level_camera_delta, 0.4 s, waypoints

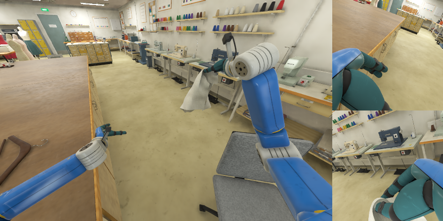R 186 152 507, -59 48 65, 74 1 67, 0, tips 17 41 124, 17 55 125, 6 45 63. L -271 435 419, 38 50 78, 90 0 -44, 96, tips 15 12 123, 21 -106 124, 4 -106 125. Base. Head 0 36. Camera 1402, 0 59 80, 100 0 0

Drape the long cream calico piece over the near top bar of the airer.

R499498497500500500500t500512496i502485494m500500500 L499498497500500500500 B523500505
